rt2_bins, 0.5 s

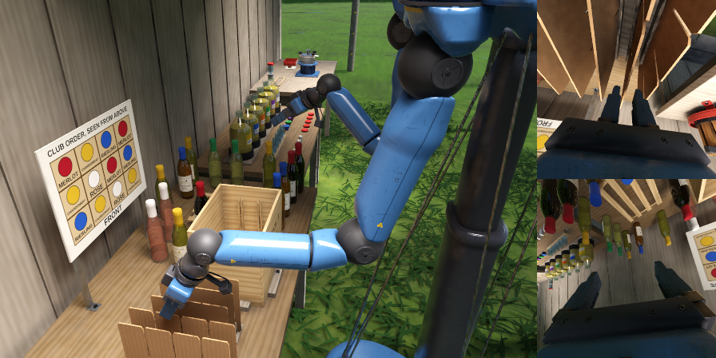R 443 -393 454, 70 -34 -63, 44 90 0, 94. L 583 312 221, 48 0 -88, -1 100 0, 24. Base. Camera 200 920 922, 20 -86 -47, -98 -22 -2

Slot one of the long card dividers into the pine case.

0 128 128 128 128 128 128 0 131 127 104 128 128 126 190 128 128 128
